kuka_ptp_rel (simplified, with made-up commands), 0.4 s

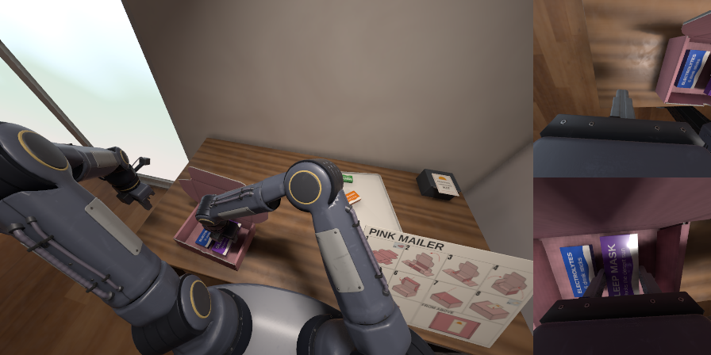R joints -44 72 23 83 -50 55 103, 322 222 48, 10 -2 -99, -17 -99 0, 57. L joints 31 17 -15 99 -13 51 -48, 336 510 147, 0 0 -100, -18 -98 0, 0. Torso joints 511. Base. Head 11 49. Camera 49 18 741, 64 13 -76, 20 -98 0

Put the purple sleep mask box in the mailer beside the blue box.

R: PTP_REL {A1 0.00, A2 2.59, A3 -0.78, A4 -0.22, A5 -2.17, A6 -1.96, A7 1.71}
R: GRIP(71.8)
L: PTP_REL {A1 0.02, A2 0.03, A3 0.00, A4 0.02, A5 0.01, A6 -0.05, A7 -0.01}
L: GRIP(3.0)
